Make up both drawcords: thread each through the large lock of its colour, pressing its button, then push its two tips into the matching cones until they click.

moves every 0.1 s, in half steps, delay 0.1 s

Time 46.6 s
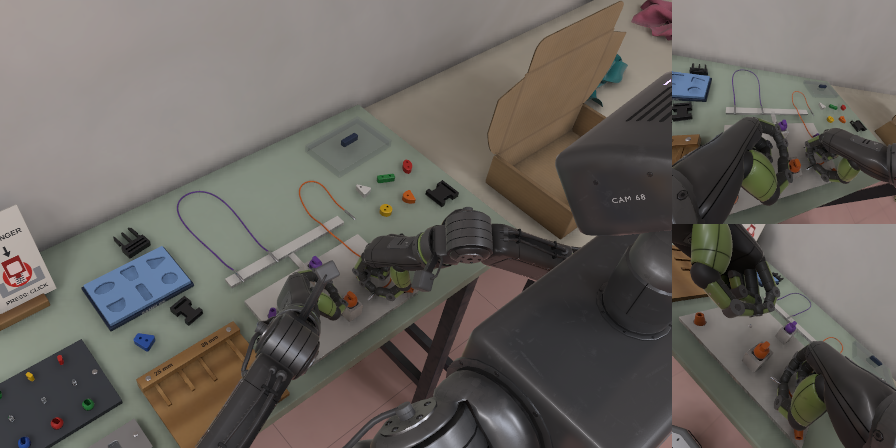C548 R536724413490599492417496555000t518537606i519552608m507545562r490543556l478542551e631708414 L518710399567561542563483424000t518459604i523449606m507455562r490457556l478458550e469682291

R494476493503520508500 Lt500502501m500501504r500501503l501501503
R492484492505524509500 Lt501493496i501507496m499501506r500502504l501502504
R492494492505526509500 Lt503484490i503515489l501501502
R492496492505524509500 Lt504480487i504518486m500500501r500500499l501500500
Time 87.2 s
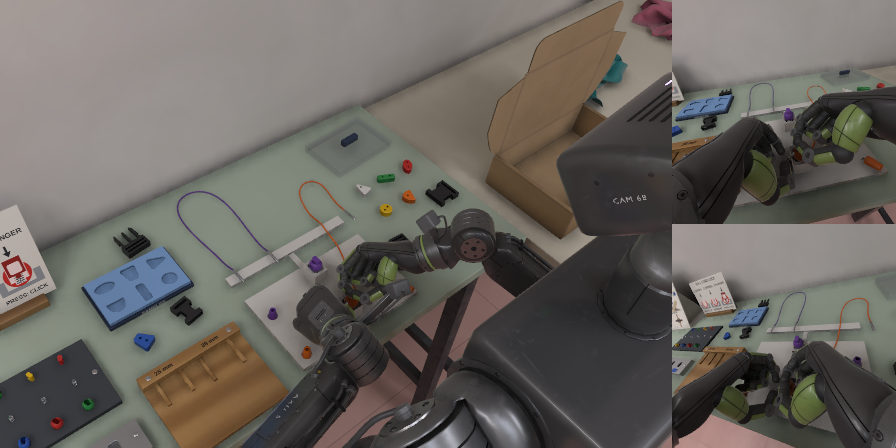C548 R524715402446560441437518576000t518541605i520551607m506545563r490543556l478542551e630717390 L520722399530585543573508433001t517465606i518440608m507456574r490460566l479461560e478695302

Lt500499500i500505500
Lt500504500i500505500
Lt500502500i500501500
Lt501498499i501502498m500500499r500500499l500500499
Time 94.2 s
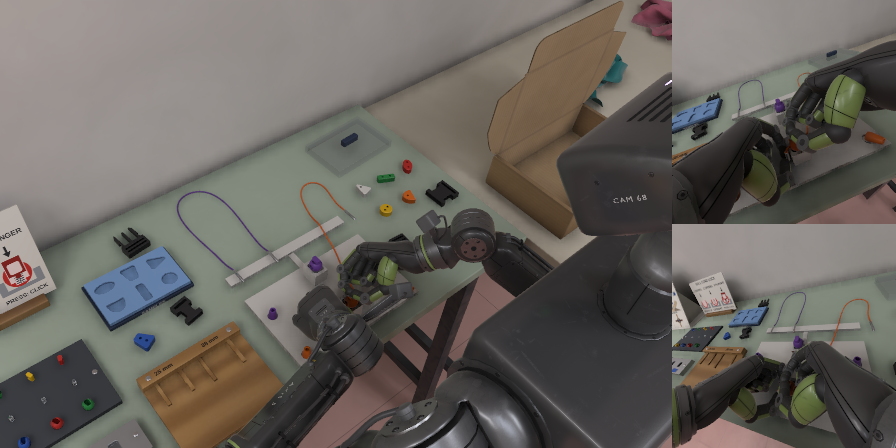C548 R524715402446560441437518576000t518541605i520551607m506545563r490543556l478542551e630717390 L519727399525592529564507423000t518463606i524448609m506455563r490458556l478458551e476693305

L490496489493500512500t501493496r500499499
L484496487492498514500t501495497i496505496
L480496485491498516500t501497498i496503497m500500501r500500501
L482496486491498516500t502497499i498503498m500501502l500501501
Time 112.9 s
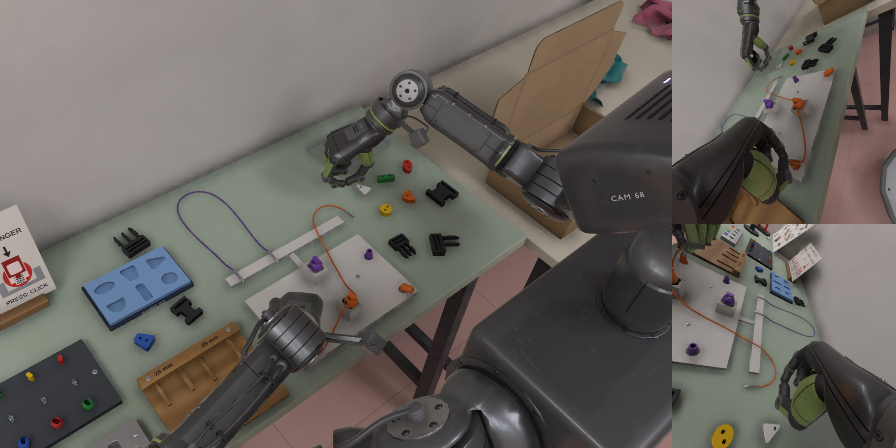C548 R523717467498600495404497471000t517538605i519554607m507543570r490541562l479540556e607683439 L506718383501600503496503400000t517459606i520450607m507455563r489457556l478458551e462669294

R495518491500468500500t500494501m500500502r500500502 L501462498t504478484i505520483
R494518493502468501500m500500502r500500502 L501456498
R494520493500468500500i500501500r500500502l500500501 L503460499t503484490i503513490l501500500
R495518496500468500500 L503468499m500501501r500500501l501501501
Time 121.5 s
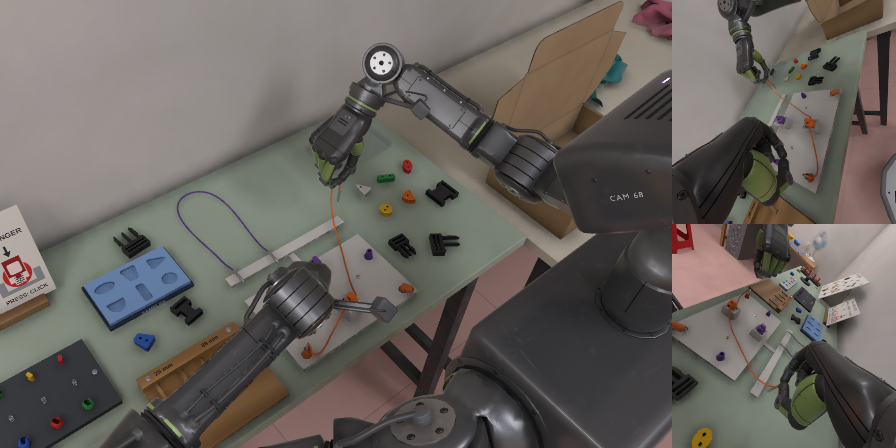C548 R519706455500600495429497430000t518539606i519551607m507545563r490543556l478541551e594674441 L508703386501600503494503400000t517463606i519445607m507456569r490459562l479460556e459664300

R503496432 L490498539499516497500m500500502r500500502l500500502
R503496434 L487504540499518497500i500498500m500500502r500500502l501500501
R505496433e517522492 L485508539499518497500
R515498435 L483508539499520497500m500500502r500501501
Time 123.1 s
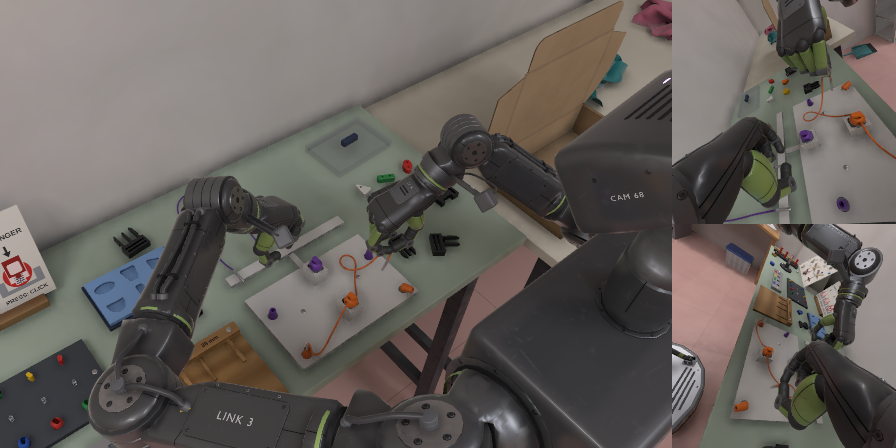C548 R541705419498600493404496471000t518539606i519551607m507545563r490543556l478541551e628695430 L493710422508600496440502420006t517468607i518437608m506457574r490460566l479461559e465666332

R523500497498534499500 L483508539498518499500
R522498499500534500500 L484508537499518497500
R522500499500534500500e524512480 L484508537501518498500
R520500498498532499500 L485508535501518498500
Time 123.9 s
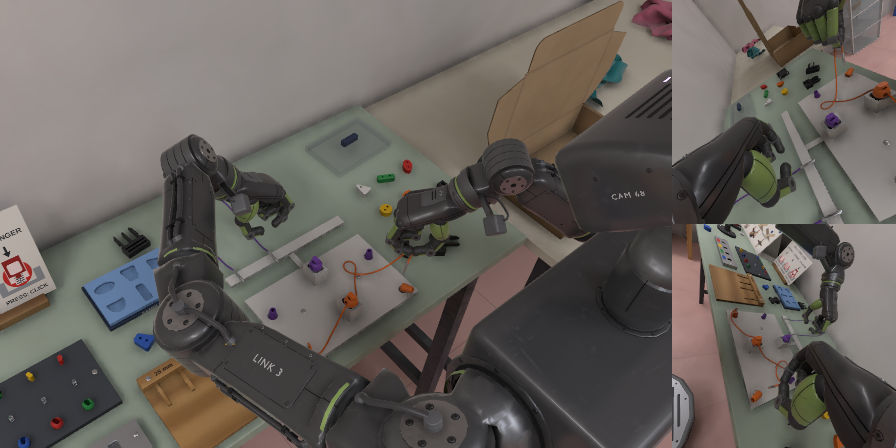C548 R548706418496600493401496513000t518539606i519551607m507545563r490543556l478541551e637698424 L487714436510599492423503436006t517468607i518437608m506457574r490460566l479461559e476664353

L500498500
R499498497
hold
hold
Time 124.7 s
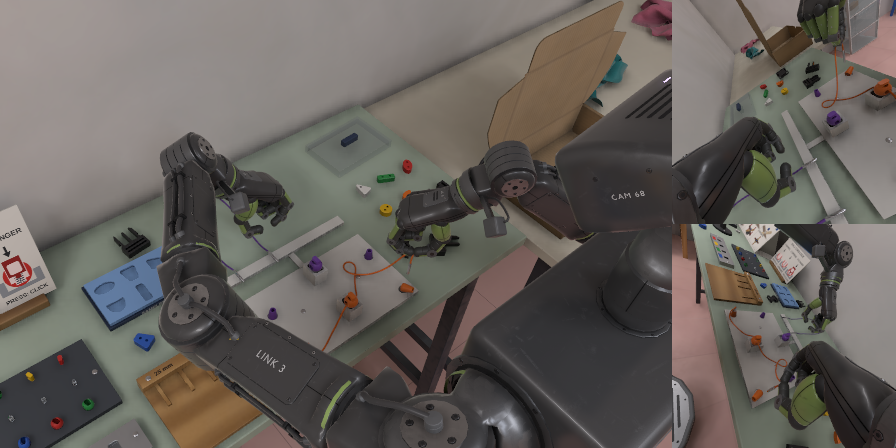C548 R549706418496600493401497514000t518539606i519551607m507545563r490543556l478541551e638699424 L487714436509599492423502436006t517468607i518437608m506457574r490460566l479461559e478663355

hold
hold
hold
R493506491500490500500
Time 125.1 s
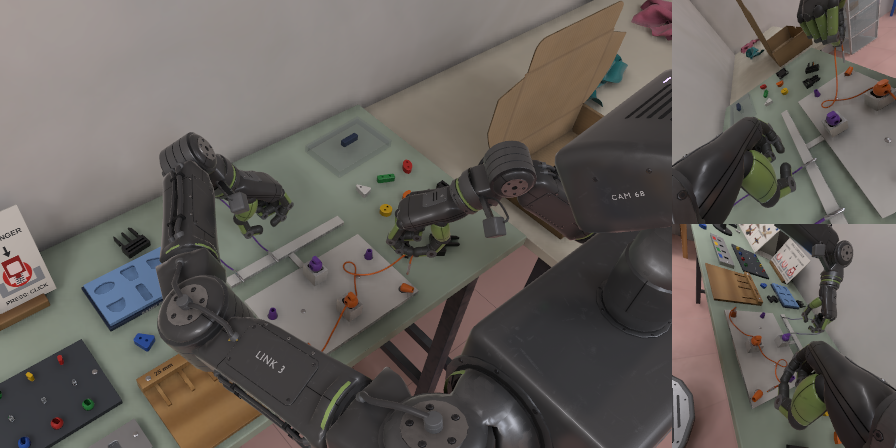C548 R549706418496600493401497514000t518539606i519551607m507545563r490543556l478541551e638699424 L487714436509599492423502436006t517468607i518437608m506457574r490460566l479461559e477663355

R486514483500480500500
R479522478502472501500
R474526475502466501500
R474526480500464500500
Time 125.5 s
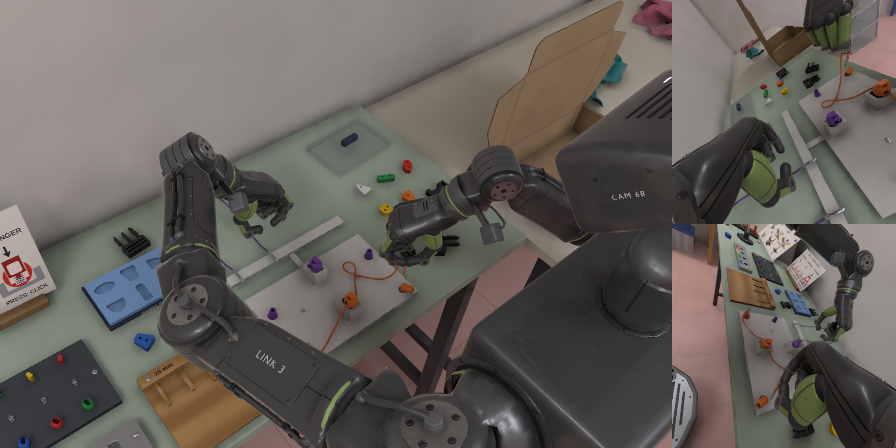C548 R545710415497600493400496498000t518539606i519551607m507545563r490543556l478541551e636699424 L487714436509599492423502436006t517468607i518437608m506457574r490460566l479461559e477663355

R476526485500462500500
R478524501500464500500
R480524515500466500500
R481526524502470501500
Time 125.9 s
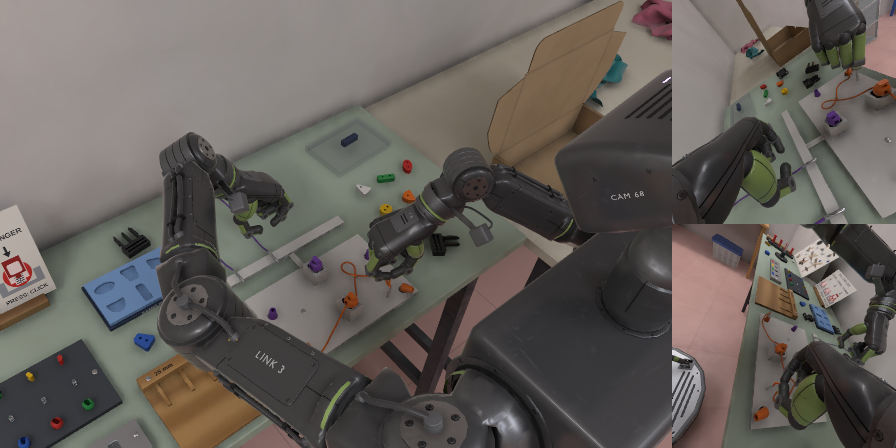C548 R540716414499600493405497470000t518539606i519551607m507545563r490543556l478541551e631699426 L487714436509599492423502436006t517468607i518437608m506457574r490460566l479461559e477663355

R482530527504474502500
R486530522504484502500
R491528516504492502500
R496524509
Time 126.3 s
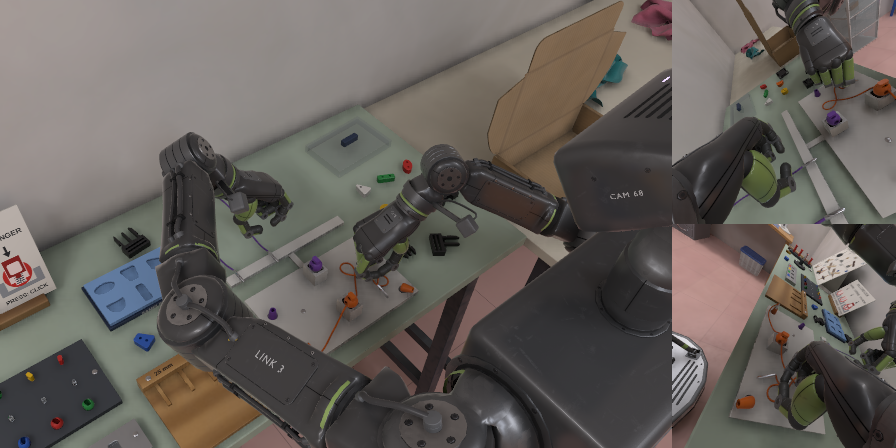C548 R536723419499600494411497455000t518539606i519551607m507545563r490543556l478541551e627698428 L487714436509599492423502436006t517468607i518437608m506457574r490460566l479461559e477663355

R498516506502500501500
R499506502
hold
hold
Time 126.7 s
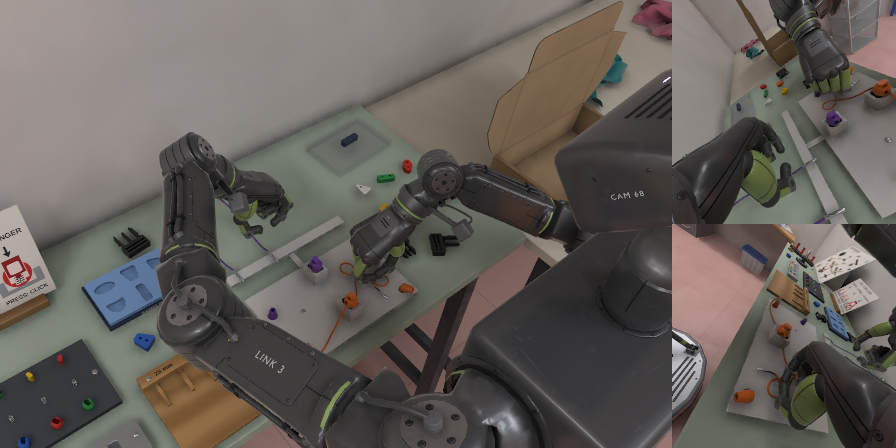C548 R536726421499600495411497454000t518539606i519551607m507545563r490543556l478541551e627698427 L487714436509599492423502436006t517468607i518437608m506457574r490460566l479461559e477663355

R501498498
hold
hold
Rt501505497i501496497m500500501r500500501l500500501
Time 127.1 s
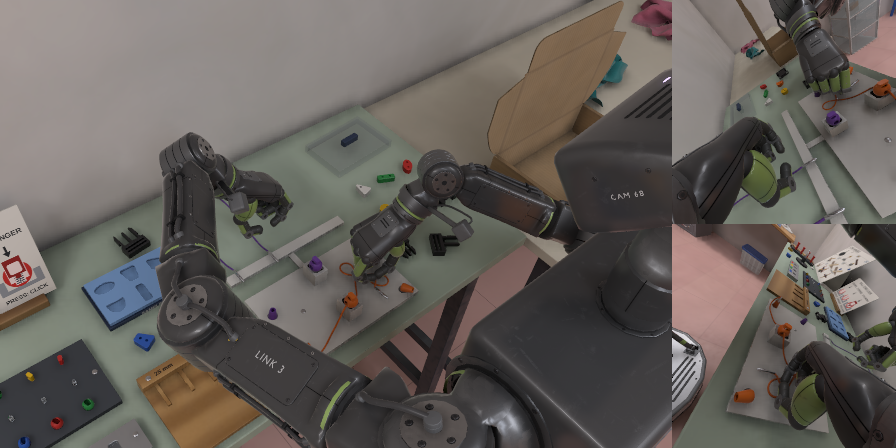C548 R536726421499600495411497454000t518539606i519551607m507545563r490543556l478541551e627698427 L487714436509599492423502436006t517468607i518437608m506457574r490460566l479461559e477663355

Rt500498500i499505499m499500504r500499502l500500503
Rt499491500i498513500m499499506r500498506l501498507
Rt500488502i498515501m500499506r500498508l501498504
Rt500491502r500499507l500499502
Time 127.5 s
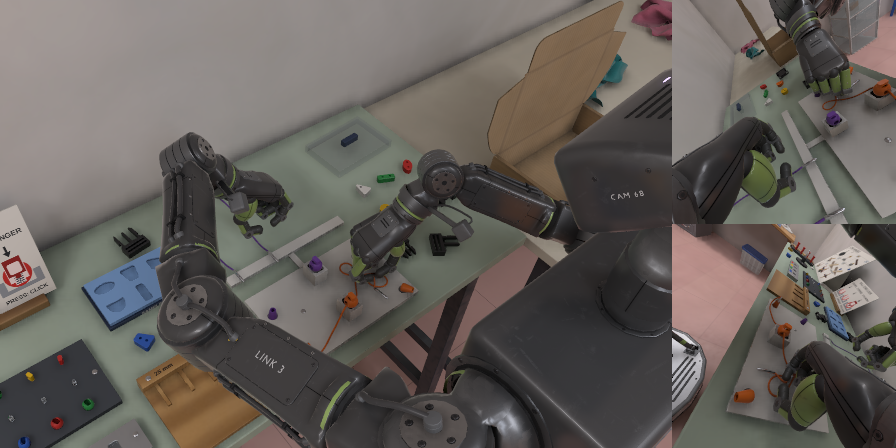C548 R536726421499600495411497454007t517531606i518562607m506544569r490540562l479540556e627698427 L487714436509599492423502436006t517468607i518437608m506457574r490460566l479461559e477663355

Rt500496500m500500502l500500502
Rm500500505
Rm500500504
Rl500500502
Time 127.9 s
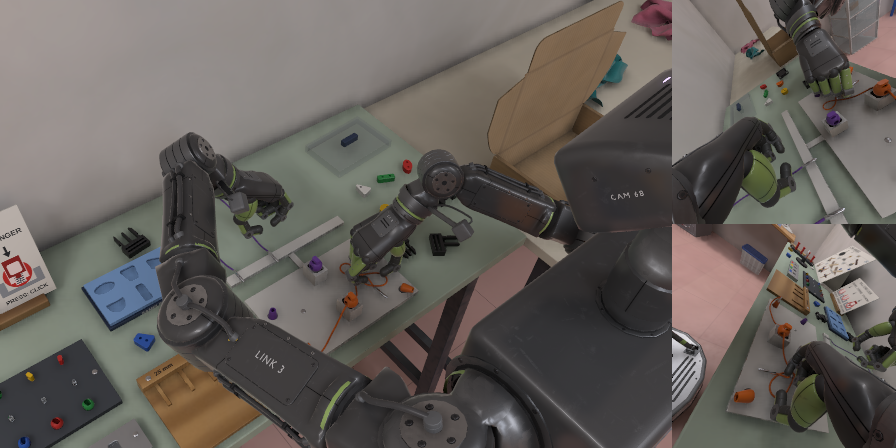C548 R536726421499600495411497454013t517527606i517567608m506543573r490540566l478539558e627698427 L487714436509599492423502436006t517468607i518437608m506457574r490460566l479461559e477663355

R501496498
R501492498l501500501
R501488498
R504482495505496504500
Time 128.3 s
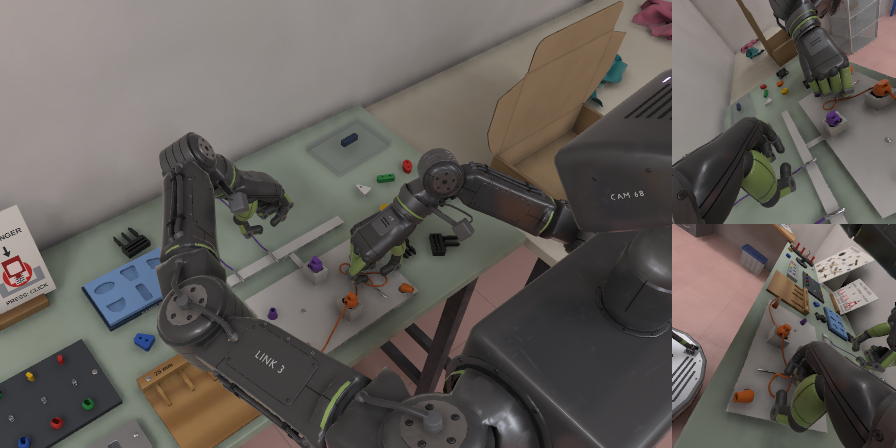C548 R536726421499600495411497454013t517527606i517567608m506544574r490540566l479539560e627698427 L487714436509599492423502436006t517468607i518437608m506457574r490460566l479461559e477663355

R509476493510490507500
R516472489516484509500
R521470487519480512500
R523476486520480515500
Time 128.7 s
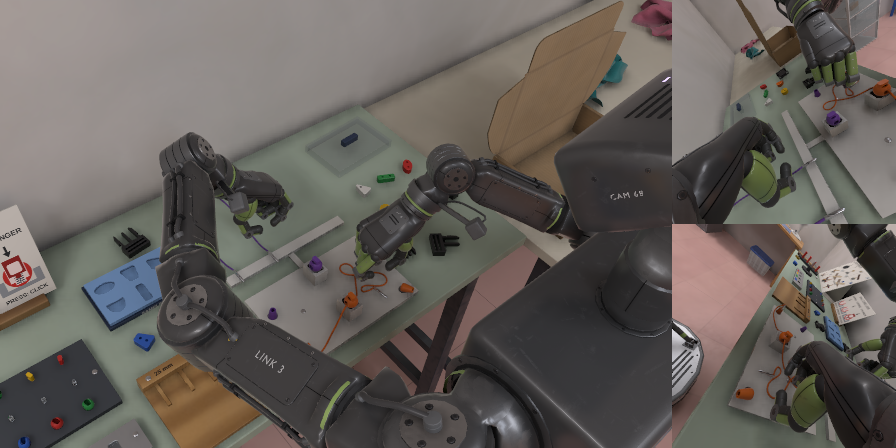C548 R538720420492599506417496444013t517527606i517567608m506544574r490540566l479540560e631696429 L487714436509599492423502436006t517468607i518437608m506457574r490460566l479461559e477663355

R523484486521480518500
R523494488520480520500
R523500488517482521500e547500483
R523504488517482521500e550500480
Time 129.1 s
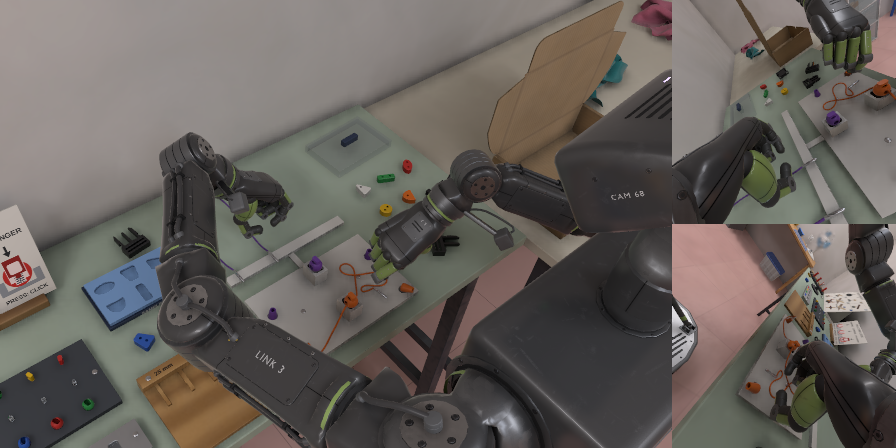C548 R543718418475595518427494432013t517527606i517567608m506544574r490540566l479540560e641695427 L487714436509599492423502436006t517468607i518437608m506457574r490460566l479461559e477663355

R523506488519480521500
R523506486519480521500
R524506489517482521500
R524506489517482521500
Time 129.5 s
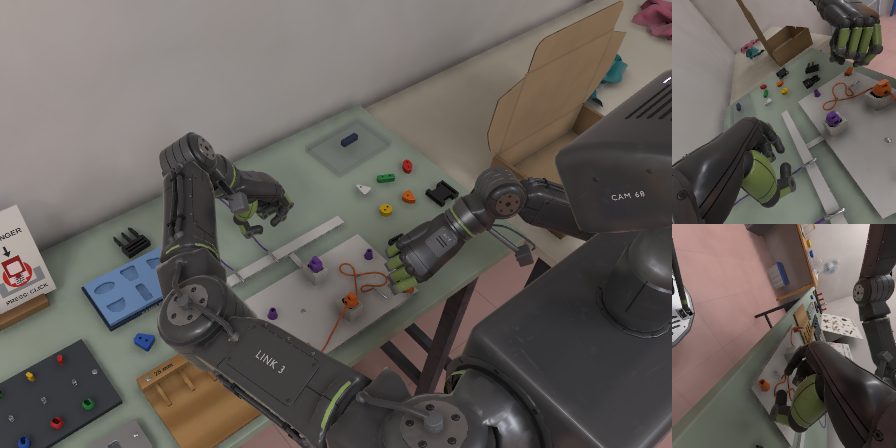C548 R547719416459588525437493422013t517527606i517567608m506544574r490540566l479540560e650694424 L487714436509599492423502436006t517468607i518437608m506457574r490460566l479461559e477663355

R523506488519482521500
R520506489517482521500
R520504489516484518500
R517504492513488515500
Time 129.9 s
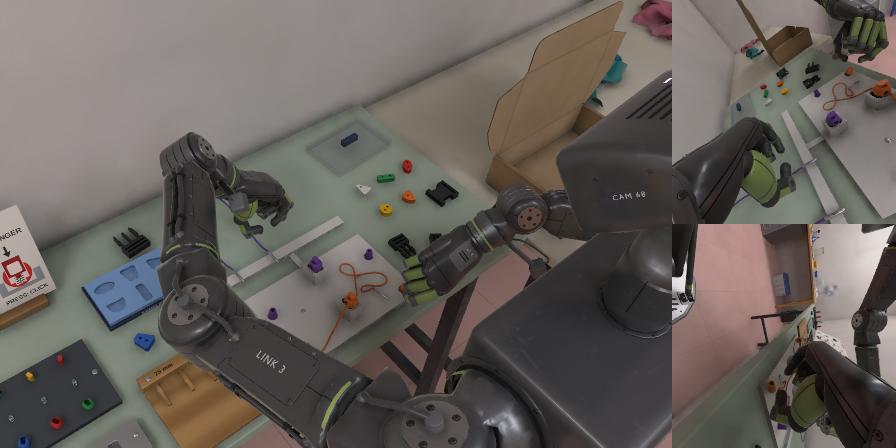C548 R551720414443576529449495414013t517527606i517567608m506544574r490540566l479540560e661689420 L487714436509599492423502436006t517468607i518437608m506457574r490460566l479461559e477663355

R509504493509490510500
R506502496504494506500
hold
hold
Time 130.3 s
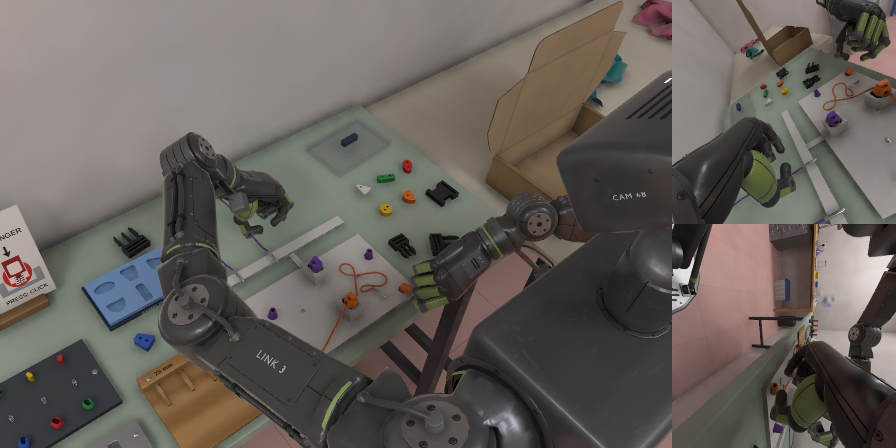C548 R553720413436570530455496411013t517527606i517567608m506544574r490540566l479540560e667685419 L487714436509599492423502436006t517468607i518437608m506457574r490460566l479461559e477663355

hold
hold
hold
hold
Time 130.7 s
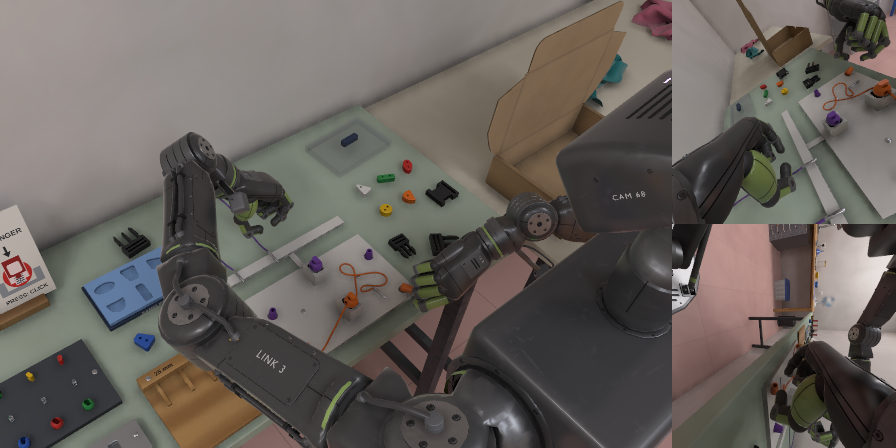C548 R553721413436571530455496411013t517527606i517567608m506544574r490540566l479540560e667685419 L487714436509599492423502436006t517468607i518437608m506457574r490460566l479461559e477663355

R491506500
R485512504500502500500
R484516506500504500500
R485516504500504500500
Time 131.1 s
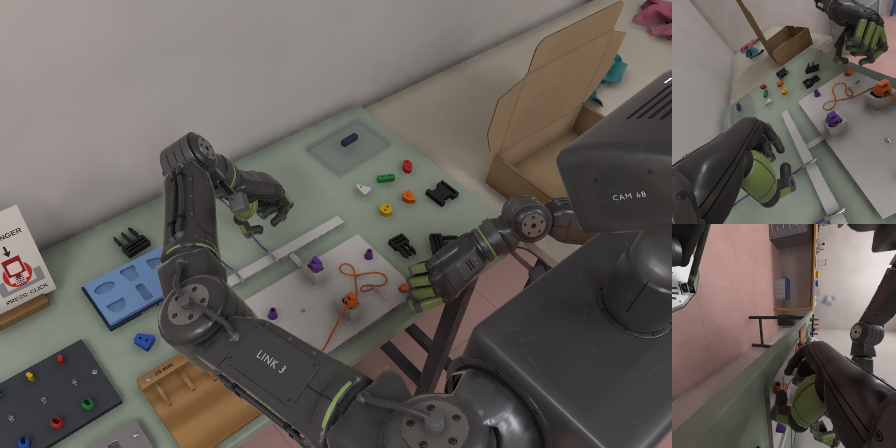C548 R551723414436571530454496411013t517527606i517567608m506544574r490540566l479540560e665686419 L487714436509599492423502436006t517468607i518437608m506457574r490460566l479461559e477663355

R488510503
R493504501500502500500
R498502499
hold
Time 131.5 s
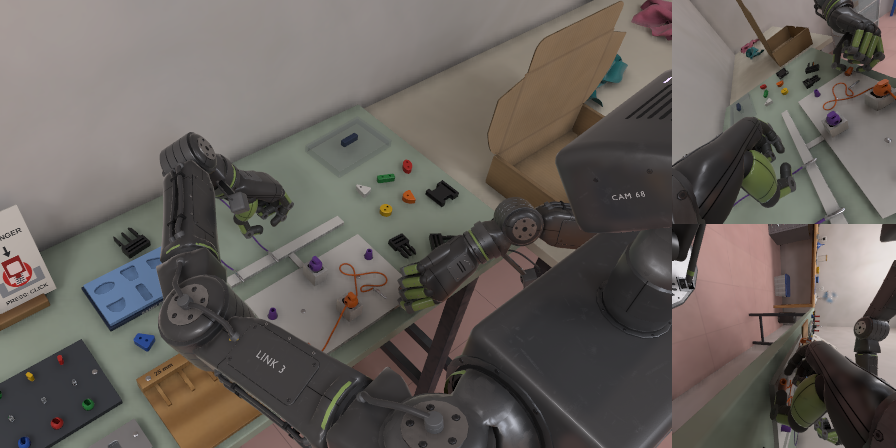C548 R549725415437571531452496412013t517527606i517567608m506544574r490540566l479540560e663689418 L487714436509599492423502436006t517468607i518437608m506457574r490460566l479461559e477663355

hold
hold
hold
Rt500505500i500495500
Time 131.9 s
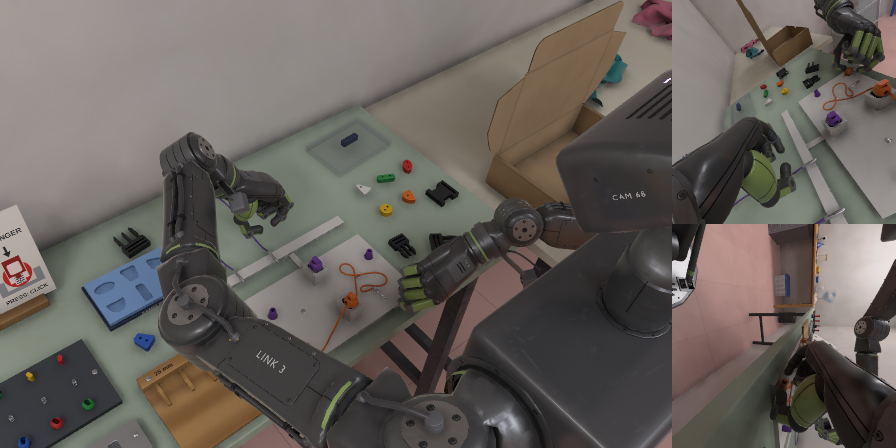C548 R549725415437571531452496412013t517527606i517567608m506544574r490540566l479540560e663690418 L487714436509599492423502436006t517468607i518437608m506457574r490460566l479461559e477663355

hold
Ri501495500
Ri501495500
Rt500501500i501495500
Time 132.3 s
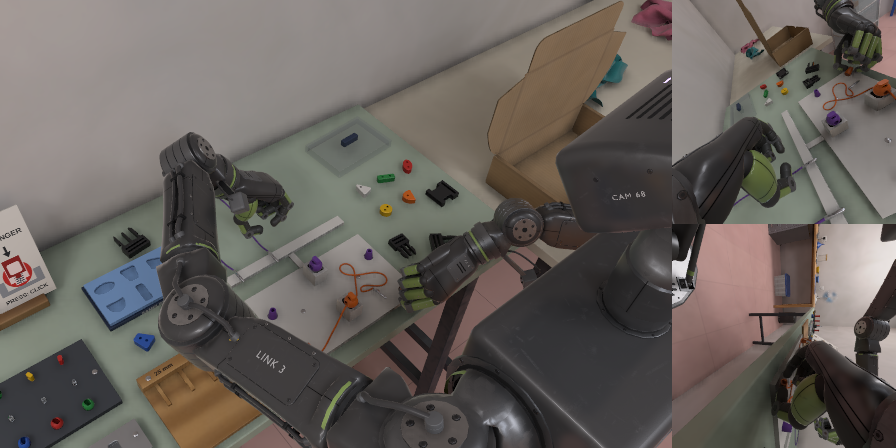C548 R549725415437571531452496412006t517532606i518561608m506544574r490540566l479540560e663689418 L487714436509599492423502436006t517468607i518437608m506457574r490460566l479461559e477663355

Rt500502500i500495500
Rt500503500i500495500
Rt500501500i500499500
Rt501501499i501497498
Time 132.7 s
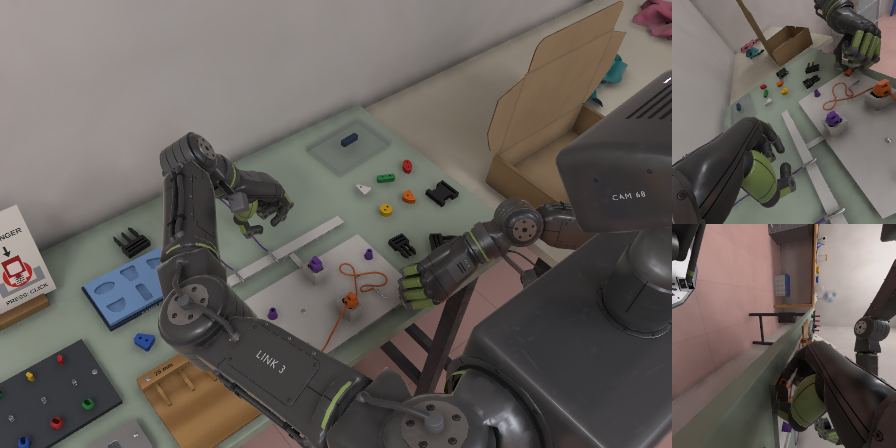C548 R549725415437571531452496412002t517533607i518557609m507544574r490540566l479540560e663689418 L487714436509599492423502436006t517468607i518437608m506457574r490460566l479461559e477663355

Rt501504497i501495496m500500497r500500497l500500498
Rt501506497i501494496
R499498497m500500497r500500497l501500497
Rt500503498i501496498m500500497r500500497
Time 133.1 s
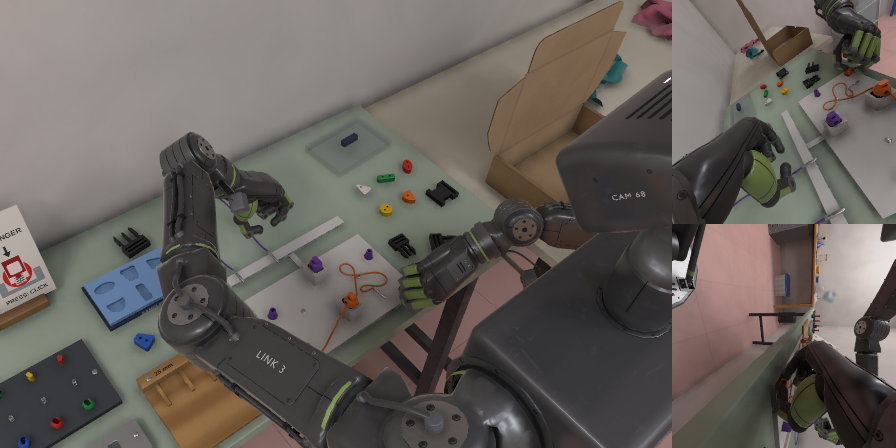C548 R549725415437571531452496412002t518533607i518557608m507544571r490540563l479540558e663689418 L487714436509599492423502436006t517468607i518437608m506457574r490460566l479461559e477663355

Rt500501498i501497498m500500497l500500498
Rm500500497r500500497l500500498
Rt500501499m500500497r500501498
Rl500501499
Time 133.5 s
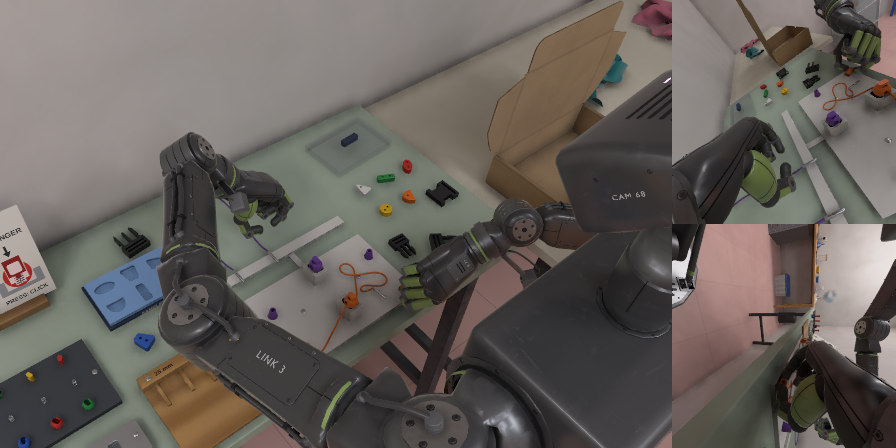C548 R549725415437571531452496412002t518533606i519557608m507544567r490540560l479540555e663690418 L487714436509599492423502436006t517468607i518437608m506457574r490460566l479461559e477663355

hold
hold
R501494498
R501490498
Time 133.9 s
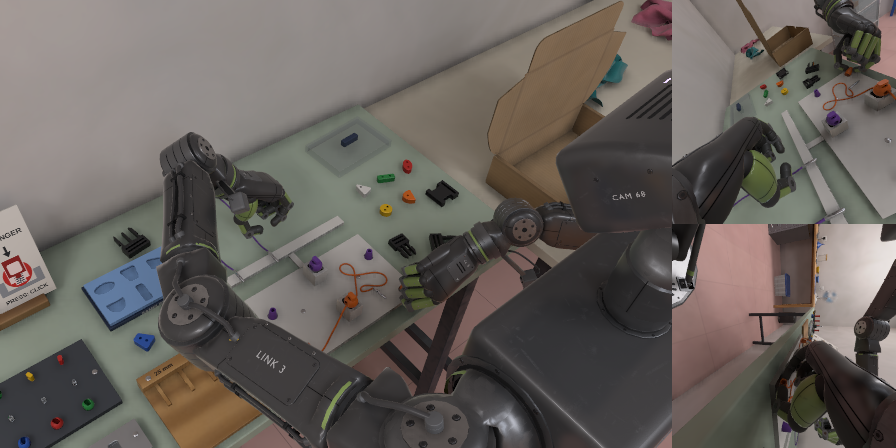C548 R549725415437571531452496412002t518533606i519557608m507544566r490541559l478541554e663689418 L487714436509599492423502436006t517468607i518437608m506457574r490460566l479461559e477663355

R499490497494504493500
R499490497488508488500
R498488499481510483500
R497488501476512479500
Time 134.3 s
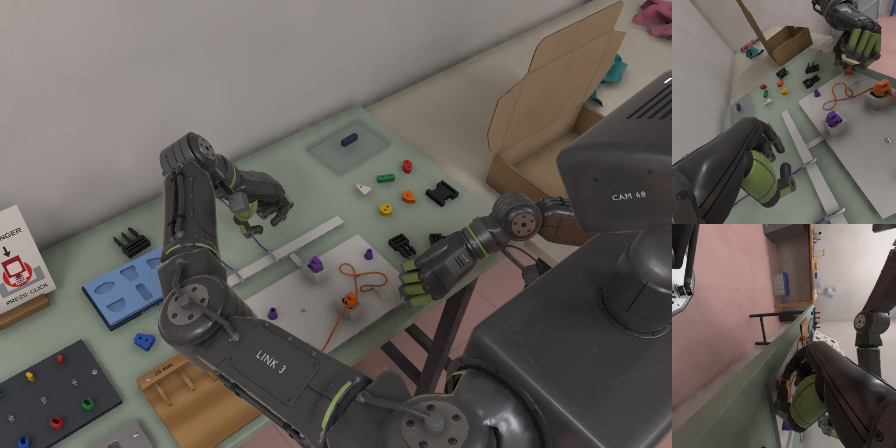C548 R549723415442576529448493415002t518533606i519557608m507544566r490541559l478541554e661690419 L487714436509599492423502436006t517468607i518437608m506457574r490460566l479461559e477663355

R496492500475514476500e467514512
R496494500477514477500e466514509
R496494500476514479500
R497494503475514478500
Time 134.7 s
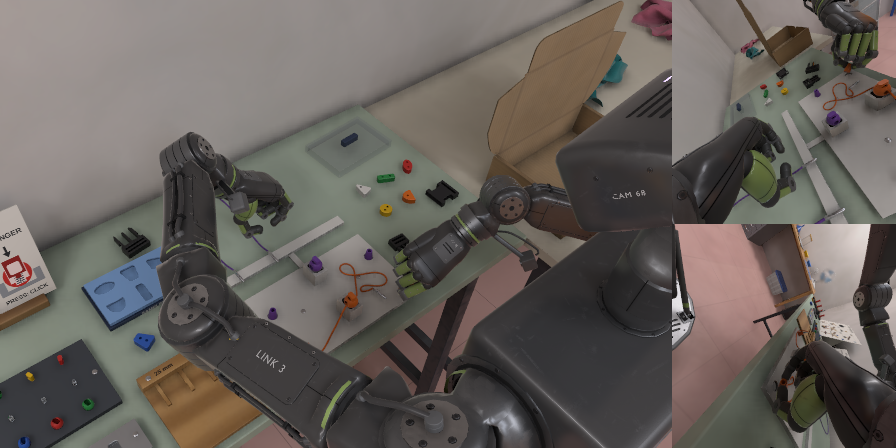C548 R549723416461591517437487423002t518533606i519557608m507544566r490541559l478541554e653692422 L487714436509599492423502436006t517468607i518437608m506457574r490460566l479461559e477663355

R497496503475514476500
R495498502477512477500
R495498502476512479500
R496496505476514479500
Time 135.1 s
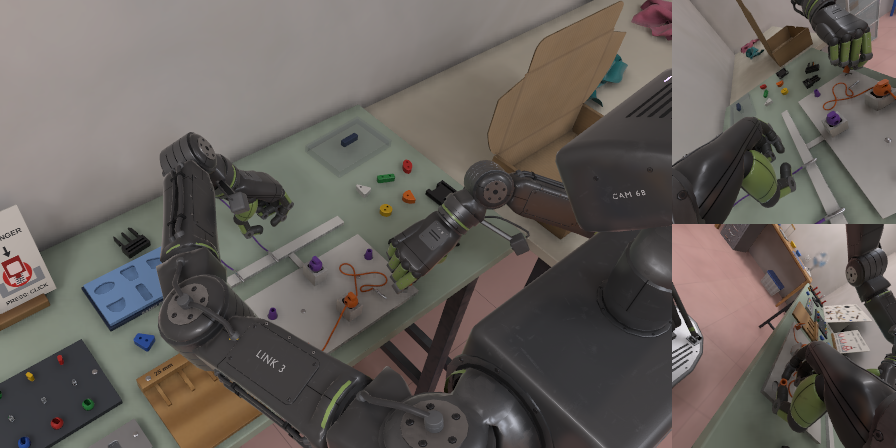C548 R548723416478598502428485433002t518533606i519557608m507544566r490541559l478541554e646693426 L487714436509599492423502436006t517468607i518437608m506457574r490460566l479461559e478663355

R496496505476514479500
R496498505475514478500
R496500505475514476500
R496500505477512477500
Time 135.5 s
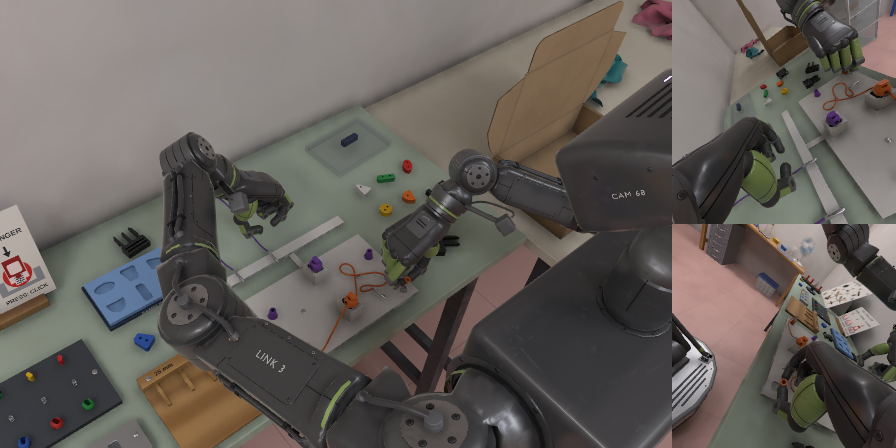C548 R548723417493599487419486442002t518533606i519557608m507544566r490541559l478541554e641694428 L487714436509599492423502436006t517468607i518437608m506457574r490460566l479461559e477663355

R496500505476512479500
R496500505476514479500
R495500507476514479500
R495502507476514479500
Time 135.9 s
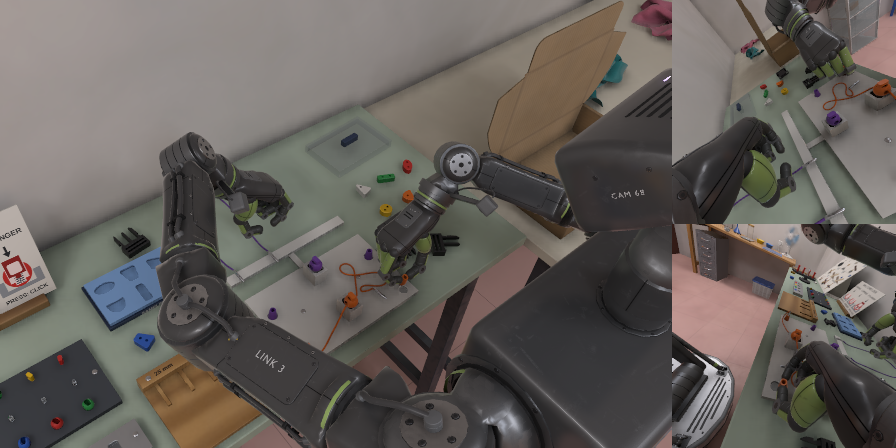C548 R548723418507595469412491453002t518533606i519557608m507544566r490541559l478541554e635694430 L487714436509599492423502436006t517468607i518437608m506457574r490460566l479461559e477663355

R496502505478512480500
R497500503482510481500
R498500504486508487500
R500500500491506492500
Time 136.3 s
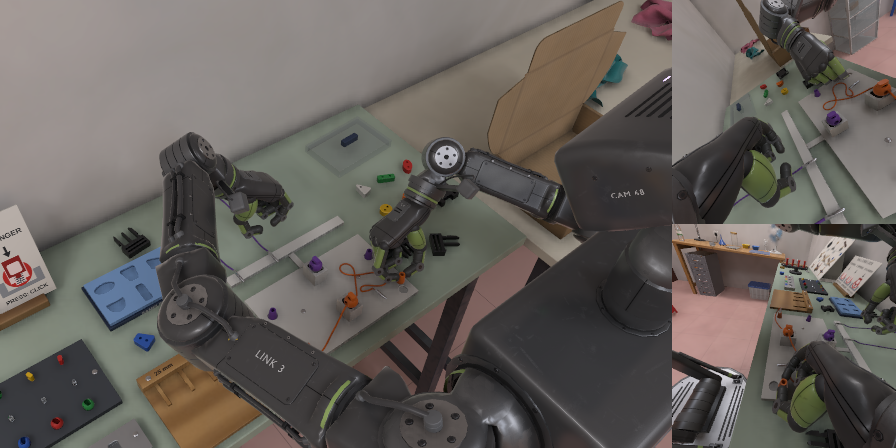C548 R547724419517587453408498462002t518533606i519557608m507544566r490541559l478541554e630694431 L487714436509599492423502436006t517468607i518437608m506457574r490460566l479461559e477663355

hold
hold
R503498493
R506498485504500502500
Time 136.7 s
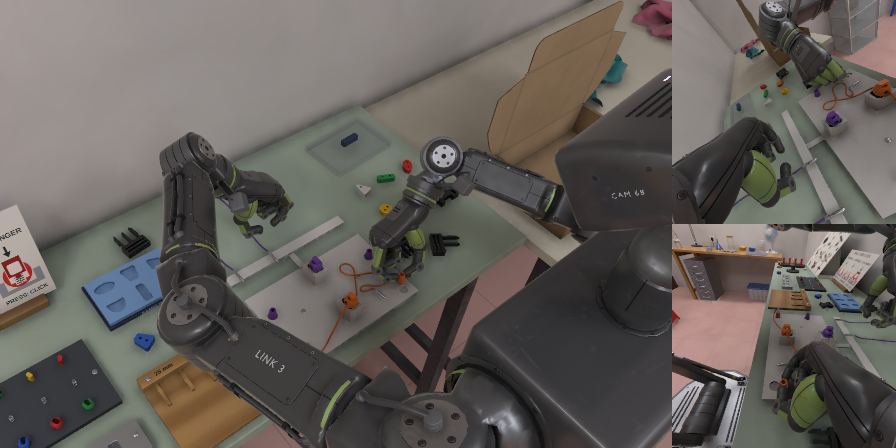C548 R547724418519585450407499464002t518533606i519557608m507544566r490541559l478541554e630694431 L487714436509599492423502436006t517468607i518437608m506457574r490460566l479461559e477663355

R508498482505500504500
R507500483
R505500489502500501500
R502502494
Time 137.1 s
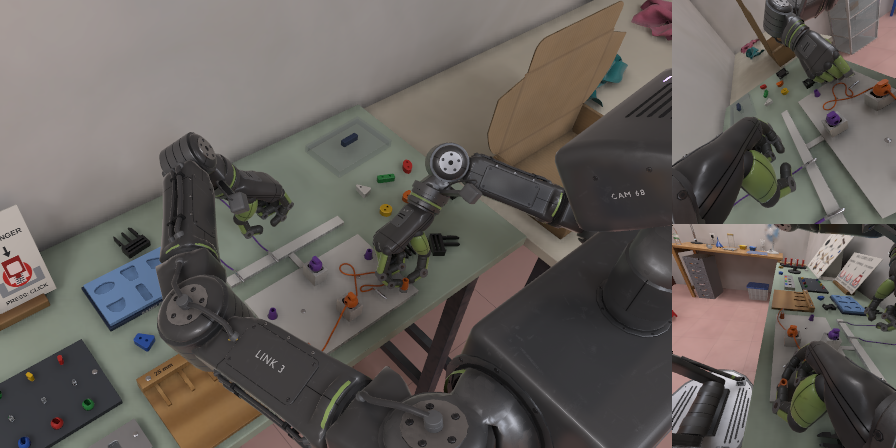C548 R549724415517586452407498464002t518533606i519557608m507544566r490541559l478541554e632694430 L487714436509599492423502436006t517468607i518437608m506457574r490460566l479461559e477663355

hold
hold
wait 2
R501500498
hold
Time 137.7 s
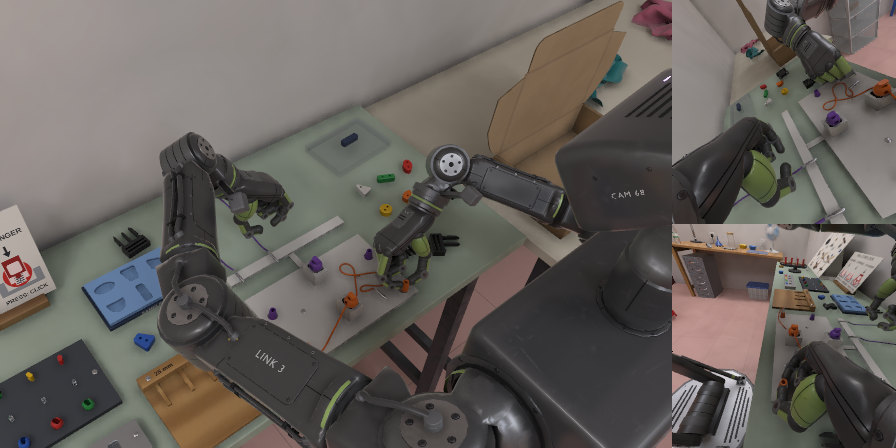C548 R549725415517586453407498464002t518533606i519557608m507544566r490541559l478541554e633694430 L487714436509599492423502436006t517468607i518437608m506457574r490460566l479461559e477663355

R499502497
Rt499502498i500498499m500500501
R501500498
R501500498
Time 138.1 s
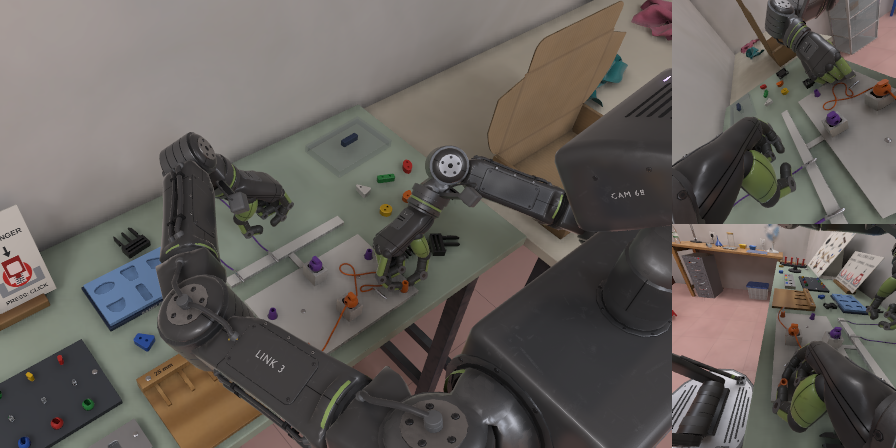C548 R549725415517586452407498464002t517534606i519558608m507544567r490541559l478541554e633695429 L487714436509599492423502436006t517468607i518437608m506457574r490460566l479461559e477663355

R501502498
hold
R501500498t500501500i500496499
R501502498
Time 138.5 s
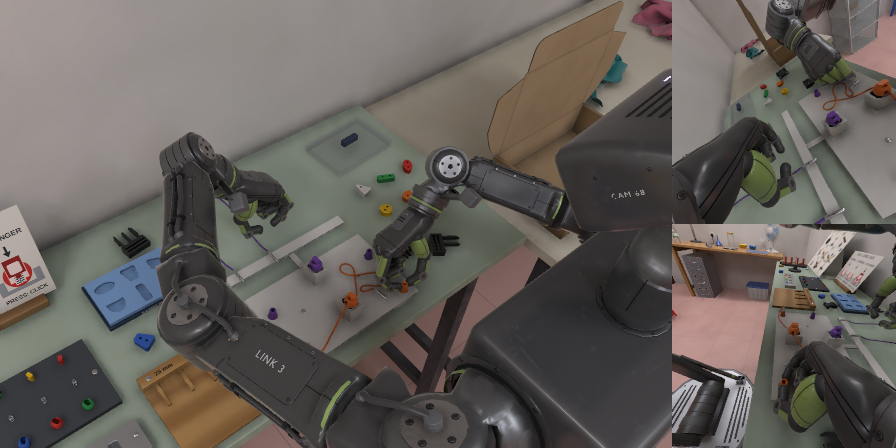C548 R549726415517586452407498464002t517534605i518558608m507544567r490541559l478541554e633695429 L487714436509599492423502436006t517468607i518437608m506457574r490460566l479461559e477663355

R501498498i501495498
Rt500502499m500500499r500501499l500500499
hold
hold
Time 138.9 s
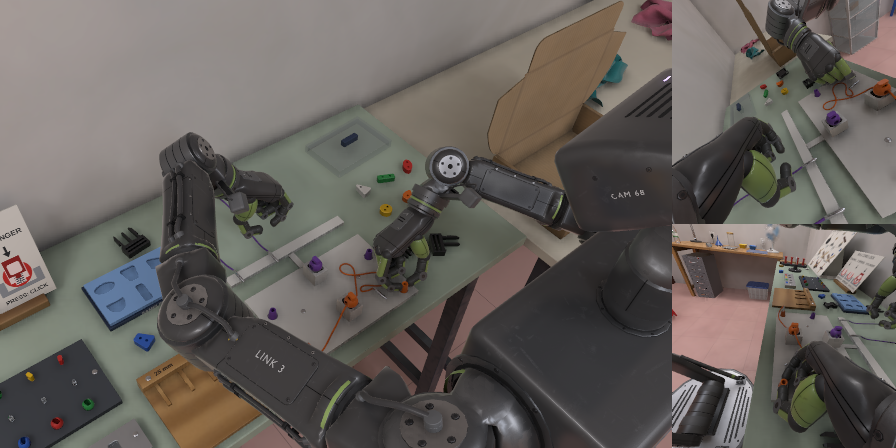C548 R549726415517586452407498464002t517534606i518557609m507544566r490542559l478541554e633695429 L487714436509599492423502436006t517468607i518437608m506457574r490460566l479461559e477663355

Rm500501499
hold
Ri500497498
Rt500501500i500499500m500499501
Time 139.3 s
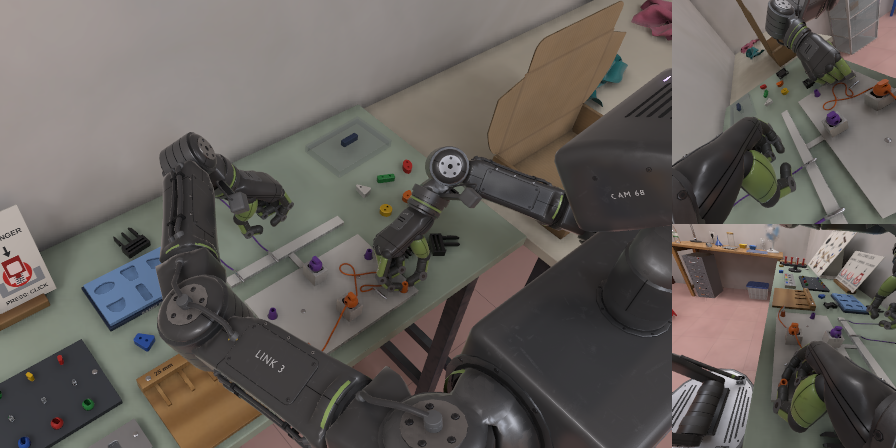C548 R549725415517586453407498464002t517534606i518557609m507545565r490542559l478541553e633695429 L487714436509599492423502436006t517468607i518437608m506457574r490460566l479461559e477663355

Rt500499500i500501500
Rt500496501i500504500
Rt500494501i499507499
Rt500495500i499508499m500500504r500500502l501499502
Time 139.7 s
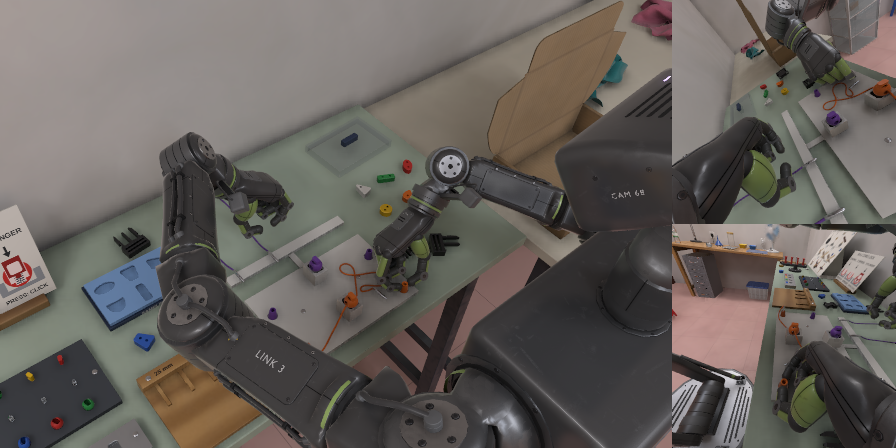C548 R549726415517586453407499464005t517531607i518560609m507544566r490542559l478541553e633695429 L487714436509599492423502436006t517468607i518437608m506457574r490460566l479461559e477663355

Rt500498499i499505499m500500506r500500504l500499504
Ri500502500m500500506l500499504
Rr499500503l500499504
Rl501500502
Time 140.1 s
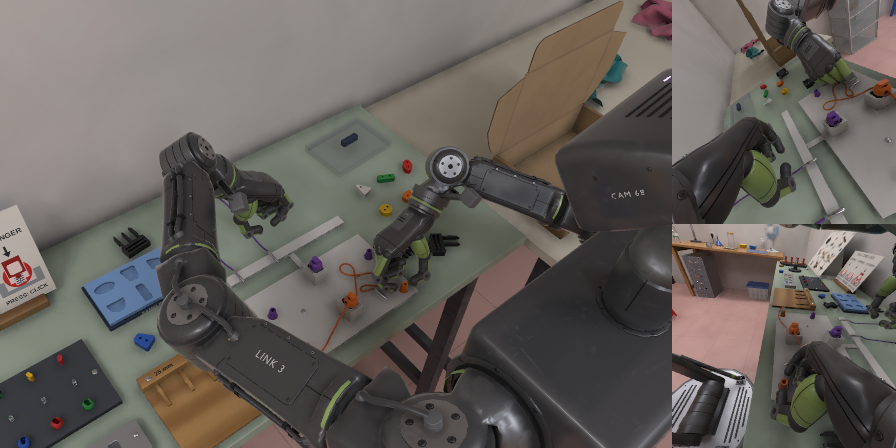C548 R549726415517586452407498464012t517528606i518566608m507543573r490542563l478539558e633695429 L487714436509599492423502436006t517468607i518437608m506457574r490460566l479461559e477663355

Ri500499500m499500501r500500502l501500502
R499496497
R499494497m500500501r500499501
R501488498r500499501
R501480498502500501500
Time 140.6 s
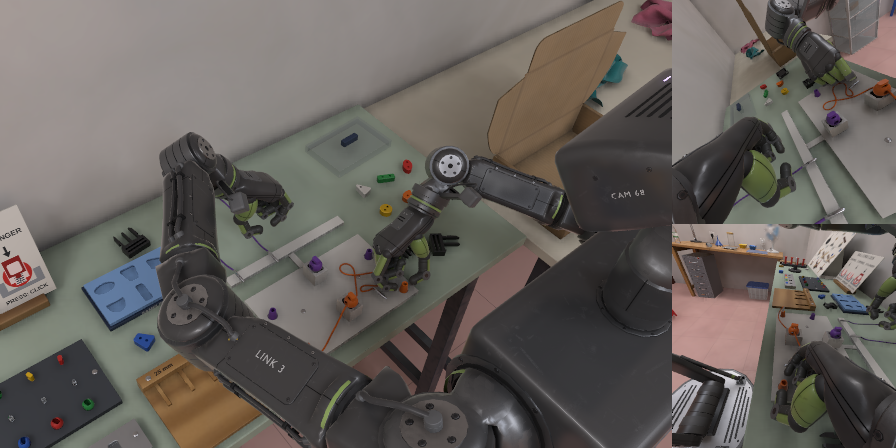C548 R549725415517586452407498464011t517528606i518566608m506543574r490541565l479539560e633695429 L487714436509599492423502436006t517468607i518437608m506457574r490460566l479461559e477663355

R498466499504502502500r500499501
R493458501507504503500
R484464506517506505500
R476476509525508509500
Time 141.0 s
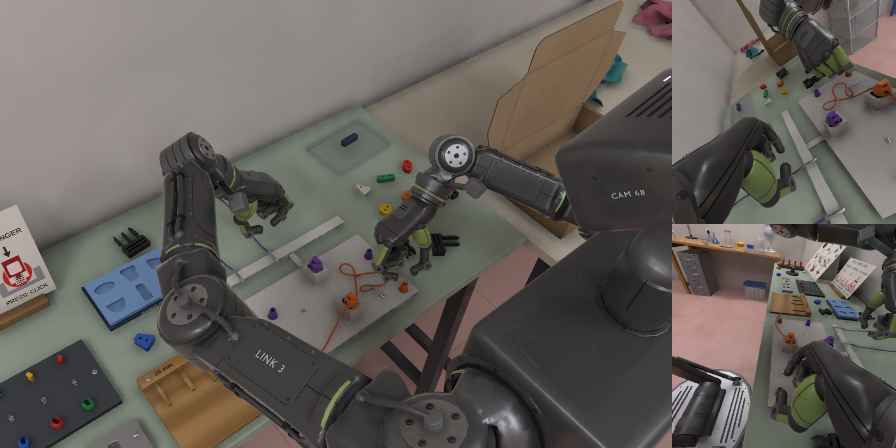C548 R547717417514590459406499466011t517528606i518565608m506543574r490540566l479539560e632692432 L487714436509599492423502436006t517468607i518437608m506457574r490460566l479461559e477663355

R474486510526510509500
R474490510526512509500
R474490510528512510500
R474488510528510510500
